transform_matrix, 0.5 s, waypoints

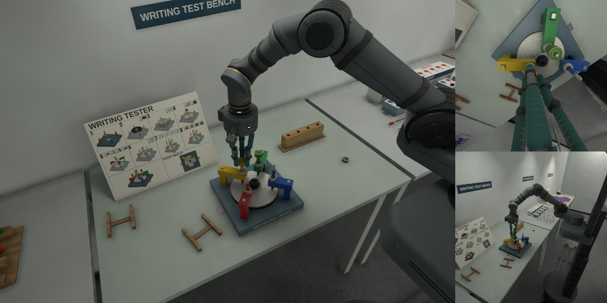R 567 276 168, 1 1 -100, -1 -100 -1, 24. Base. Camera -19 559 786, 70 -28 -66, -43 -90 -7
matrix: 1.000 -0.011 0.006 0.567 -0.011 -1.000 0.006 0.276 0.006 -0.006 -1.000 0.168; gripper: 0.024
base: 0.000 0.000 0.000

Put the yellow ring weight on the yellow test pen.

gripper: 0.035
